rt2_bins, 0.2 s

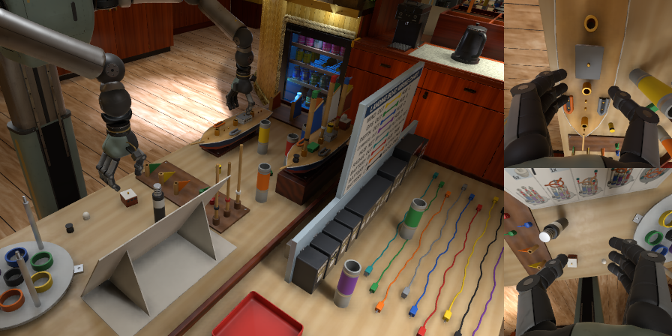R 577 -187 1055, 0 -1 -100, -20 -98 1, 64, tips 0 -41 145, 23 40 146, 0 40 146, -23 40 147. L 512 540 968, -1 1 -100, 99 -15 -1, 63, tips 0 41 145, 23 -40 146, 0 -40 146, -23 -40 146. Base. Camera 1296 -780 1726, -38 72 -57, 85 51 7

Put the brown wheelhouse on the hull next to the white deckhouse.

0 128 128 128 128 128 128 126 128 128 128 128 128 128 128 128 128 128 128 128 123 92 126 128 128 125 124 128 128 128 128 128 128 128 128 128 128 128 128 128 128 128
